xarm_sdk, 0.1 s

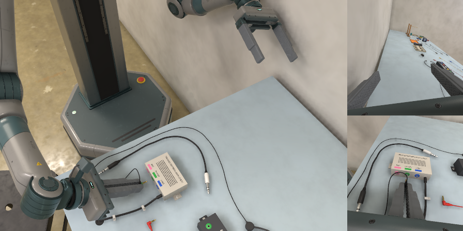R 693 -237 20, 6 77 -64, 100 -8 0, 6. L 648 265 180, 94 -24 -25, -14 -92 36, 128. Camera 1049 -369 832, -49 34 -80, 57 82 1
right.set_servo_cartesian([693.1, -237.0, 20.0, -180.0, -50.2, 85.7])
right.set_gripper_position(42)
left.set_servo_cartesian([648.2, 265.5, 179.6, 124.8, -64.4, 43.5])
left.set_gripper_position(850)

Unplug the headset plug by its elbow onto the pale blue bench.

right.set_servo_cartesian([692.5, -246.0, 18.6, -179.9, -40.6, 85.6])
right.set_gripper_position(2)
left.set_servo_cartesian([648.7, 266.3, 179.6, 124.6, -64.3, 43.8])
